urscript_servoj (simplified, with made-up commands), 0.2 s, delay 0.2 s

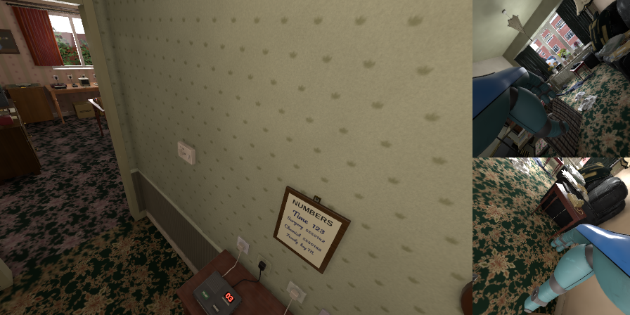R joints -56 13 -4 130 3 -39 11, 210 -301 753, 0 -4 -100, 98 -19 0, 96, tips 15 -12 123, 21 106 124, 4 106 125. L joints 19 26 -17 121 -1 -69 34, 617 173 1036, 51 0 -86, -86 0 -51, 49, tips 15 -15 124, 21 -79 126, 4 -79 125. Torso joints 673. Base. Camera 1419 -1951 1914, -44 75 -50, 83 55 9
right: servoj([-0.9738, 0.2274, -0.0664, 2.2700, 0.0492, -0.6736, 0.1960])
right: rq_move(0)
right: set_thumb([0.015, -0.012, 0.123])
right: set_index([0.021, 0.106, 0.124])
right: set_middle([0.004, 0.106, 0.125])
left: servoj([0.3264, 0.4532, -0.2997, 2.1058, -0.0248, -1.2038, 0.5906])
left: rq_move(124)
left: set_thumb([0.015, -0.015, 0.124])
left: set_index([0.021, -0.079, 0.126])
left: set_middle([0.004, -0.079, 0.125])
set_torso([0.673])
set_base([0.000, 0.000, 0.0000])

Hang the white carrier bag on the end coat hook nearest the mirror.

right: servoj([-0.9706, 0.2276, -0.0661, 2.2690, 0.0495, -0.6766, 0.1961])
left: servoj([0.3288, 0.4523, -0.3005, 2.1007, -0.0250, -1.2028, 0.5904])
set_base([0.097, -0.023, 0.0962])
